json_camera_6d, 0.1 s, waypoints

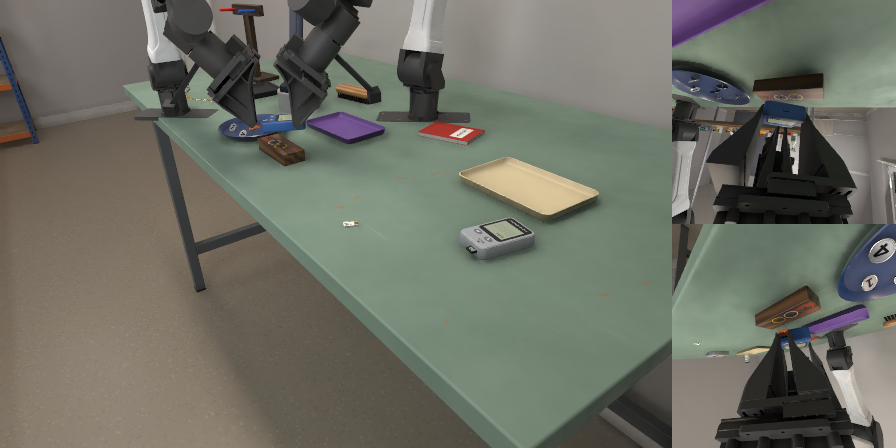R -155 -185 845, 71 59 38, -5 -51 86, 11. L -67 -192 857, -62 70 36, 5 49 -87, 49. Camera 326, -5 -86 -50
{"right": {"position": [-0.155, -0.185, 0.845], "rotation": [-0.703, 0.629, 0.331, -0.046, -0.506, 0.861], "gripper": 0.011}, "left": {"position": [-0.067, -0.192, 0.857], "rotation": [0.782, 0.525, 0.335, 0.045, 0.488, -0.871], "gripper": 0.049}}

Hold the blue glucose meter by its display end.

{"right": {"position": [-0.154, -0.186, 0.844], "rotation": [-0.706, 0.627, 0.329, -0.049, -0.507, 0.860], "gripper": 0.007}, "left": {"position": [-0.066, -0.192, 0.857], "rotation": [0.783, 0.524, 0.336, 0.048, 0.488, -0.872], "gripper": 0.045}}
